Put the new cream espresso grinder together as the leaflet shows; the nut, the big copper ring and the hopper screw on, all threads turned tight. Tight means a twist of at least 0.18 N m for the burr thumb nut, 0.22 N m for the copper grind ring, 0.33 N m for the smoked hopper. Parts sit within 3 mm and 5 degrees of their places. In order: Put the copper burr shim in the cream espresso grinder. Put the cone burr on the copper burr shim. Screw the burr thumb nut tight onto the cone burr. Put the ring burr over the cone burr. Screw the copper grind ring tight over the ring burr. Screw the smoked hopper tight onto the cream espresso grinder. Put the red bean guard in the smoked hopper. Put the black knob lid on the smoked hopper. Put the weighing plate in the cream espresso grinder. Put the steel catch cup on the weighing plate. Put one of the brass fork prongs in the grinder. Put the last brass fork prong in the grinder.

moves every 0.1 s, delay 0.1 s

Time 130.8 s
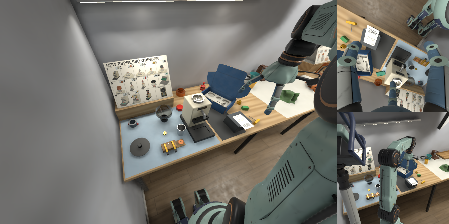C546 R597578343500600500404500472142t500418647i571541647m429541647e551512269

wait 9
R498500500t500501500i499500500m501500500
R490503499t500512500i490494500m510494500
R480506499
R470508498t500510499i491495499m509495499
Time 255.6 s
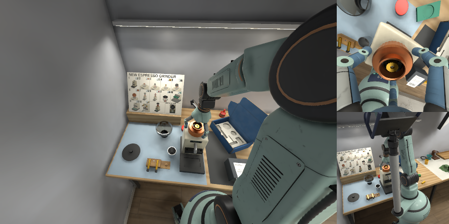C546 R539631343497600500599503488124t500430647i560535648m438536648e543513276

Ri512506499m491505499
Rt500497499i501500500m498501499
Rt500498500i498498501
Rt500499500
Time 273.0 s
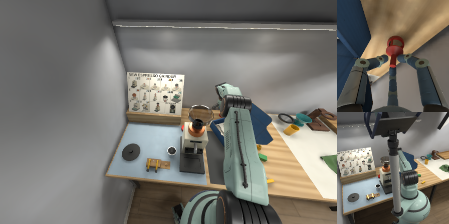C546 R620674419542591503513491599021t500481646i517510647m484509647e570586339

Rt500505500i496497500m505497500
Rt500505500i495497500m505497500
Rt500499500i499499500m505497500
Rt500499499
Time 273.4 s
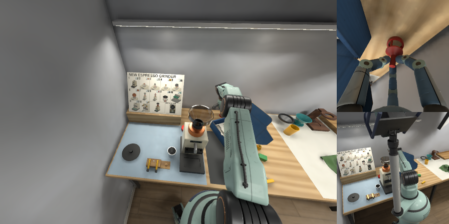C546 R620673419542591503513491599012t500486647i513508648m489506647e570586339

R500500500t500506497i493495496m506497496
Rt500511496i488493494m509495494
hold
Rm508495495
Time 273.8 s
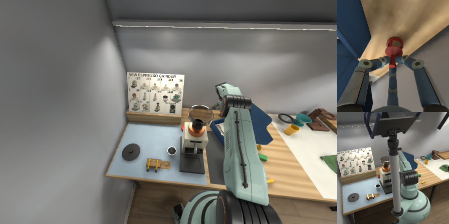C546 R620673419542591503513491599009t500486646i512508647m491505647e570586339

Ri490492494
hold
hold
R496496500
R491493499
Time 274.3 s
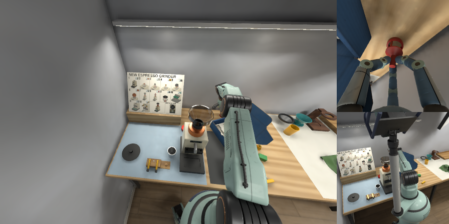C546 R619673419542591503513491599009t500487647i512508647m491505646e570585339

R480491498
R470492497
R464496497
R464500496
